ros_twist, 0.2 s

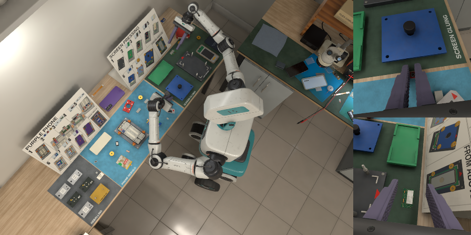R 492 -462 869, 20 62 -76, 95 -30 0, 56. L 402 -139 799, -19 -61 -77, -95 31 0, 11. Base. Camera 274 526 2499, 3 -31 -95, -94 -32 8

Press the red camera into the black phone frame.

right_twist: {linear: {x: 0.000, y: 0.000, z: 0.000}, angular: {x: 0.00, y: 0.00, z: 0.00}}
right_gripper: {position: 0.056}
left_twist: {linear: {x: 0.000, y: 0.000, z: 0.000}, angular: {x: 0.00, y: 0.00, z: 0.00}}
left_gripper: {position: 0.000}
cmd_vel: {linear: {x: 0.000, y: 0.000}, angular: {z: 0.00}}
